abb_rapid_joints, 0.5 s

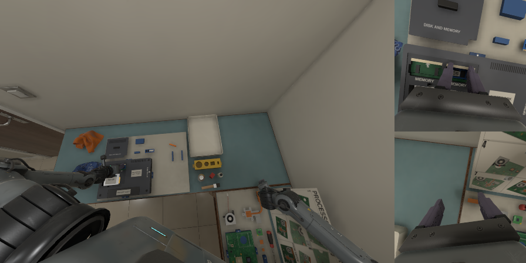R joints 45 57 -97 106 -38 -61 -21, 367 -345 177, 35 -31 -88, -64 -77 1, 80. L joints -28 69 -58 82 19 -16 -75, 97 568 62, 32 18 -93, 50 -86 0, 34. Torso joints 706. Base. Head 25 68. Camera 211 24 1014, 34 16 -93, 42 -91 0
T_ROB_R: MoveAbsJ [44.6,57.3,-96.6,105.9,-38.1,-60.6,-21.2], vmax, fine, tool0;
T_ROB_R: g_MoveTo 80.0;
T_ROB_L: MoveAbsJ [-28.3,68.9,-57.5,81.5,18.8,-16.3,-75.4], vmax, fine, tool0;
T_ROB_L: g_MoveTo 33.9;
Set_torso [706.2];
Set_base [0.0,0.0,0.0];
Set_head [25.0,68.0];

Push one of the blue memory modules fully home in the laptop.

T_ROB_R: MoveAbsJ [44.7,57.4,-96.5,106.0,-38.3,-60.6,-21.1], vmax, fine, tool0;
T_ROB_L: MoveAbsJ [-28.0,68.5,-57.4,81.0,19.0,-16.2,-75.7], vmax, fine, tool0;
Set_base [-0.1,0.2,0.0];
